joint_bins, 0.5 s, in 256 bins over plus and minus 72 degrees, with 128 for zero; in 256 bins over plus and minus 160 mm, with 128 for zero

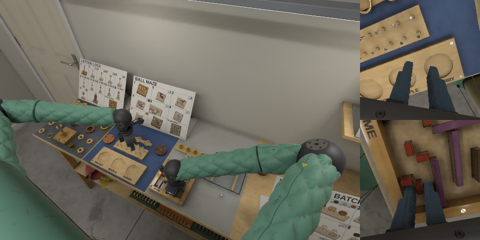R joints 93 20 -123 125 -107 63 -162, 495 30 36, 0 0 -100, 100 1 0, 14. L joints 85 70 -100 130 78 -80 28, 565 326 142, 0 0 -100, -56 -83 0, 22. Torso joints 777. Base. Camera 148 -209 989, 59 34 -73, 47 -88 -4

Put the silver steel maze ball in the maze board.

134 135 132 133 135 132 139 32 128 128 128 128 128 128 128 50 128 128 128 128
